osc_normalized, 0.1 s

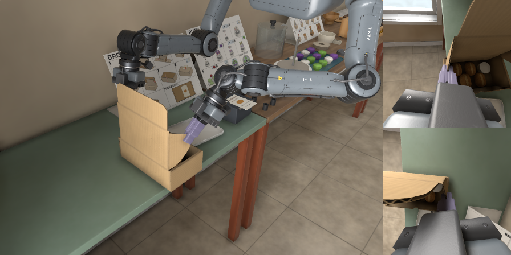R 627 -195 989, 24 6 -97, 30 -95 1, 2. L 600 68 976, 65 -14 -74, -22 -98 -1, 2. Camera 1133 603 1520, -59 -58 -56, -70 71 1

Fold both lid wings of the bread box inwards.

[-0.017, 0.034, -0.010, 0.007, -0.037, -0.181, 1.00, -0.018, -0.050, -0.010, -0.008, -0.039, 0.182, 1.00]
